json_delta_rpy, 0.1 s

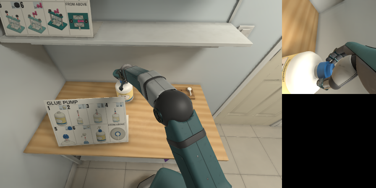R 441 662 196, 42 5 -90, 4 100 7, 52, tips 15 13 124, 21 80 126, 4 80 125. Base. Head 34 50. Camera 4 216 779, 53 36 -77, 56 -83 0

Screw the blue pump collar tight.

{}
